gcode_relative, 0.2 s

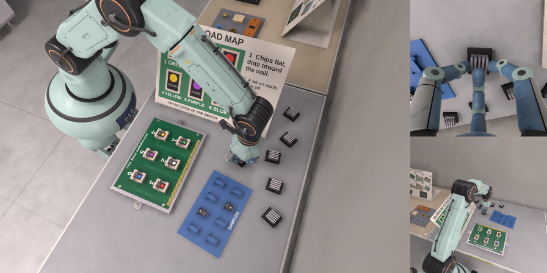R 536 -106 25, 0 1 -100, 82 57 1, 20, tips 0 -22 147, 19 12 147, 8 -4 131. Camera 548 -448 790, -18 44 -88, 95 31 -4

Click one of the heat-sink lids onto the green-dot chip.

G91 G1 X-3.6 Y-0.3 Z15.6 A0.0 B0.0 C0.5 S4.6
M100 (thumb) 0.0 1.1 -0.8
